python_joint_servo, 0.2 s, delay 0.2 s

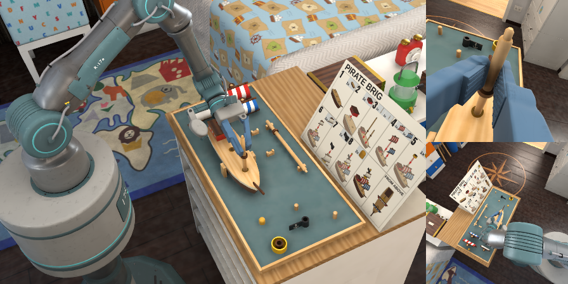R joints -31 57 107 -70 75 -16, 525 38 159, 25 -90 -34, -96 -27 1, 10. Torso joints 279. Base. Camera 425 -875 1152, 2 70 -72, 99 -13 -10
arm.servo_j([-0.547, 0.988, 1.875, -1.214, 1.307, -0.287])
arm.gripper.move(0.010)
torso.move(0.279)
base.move(0.000, 0.000, 0.000)

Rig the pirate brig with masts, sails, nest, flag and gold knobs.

arm.servo_j([-0.549, 1.044, 1.849, -1.220, 1.299, -0.258])
arm.gripper.move(0.027)
